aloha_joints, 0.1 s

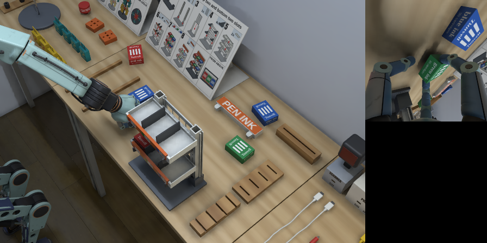R joints 41 32 92 54 32 -78, 520 -365 885, 54 -3 -84, 84 -6 54, 57, tips 0 -32 147, 33 19 148, -34 19 148. Torso joints 187. Base. Camera 44 -1197 2062, 39 48 -79, 77 -64 -1
[0.722, 0.550, 1.600, 0.937, 0.559, -1.353, 0.40, 0.000, -0.032, 0.147, 0.033, 0.019, 0.148, -0.034, 0.019, 0.148, 0.187, 0.000, 0.000, 0.000]

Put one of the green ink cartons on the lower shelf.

[0.722, 0.549, 1.601, 0.939, 0.558, -1.355, 0.30, 0.000, -0.033, 0.147, 0.015, 0.014, 0.143, -0.014, 0.014, 0.142, 0.187, 0.000, 0.000, 0.000]
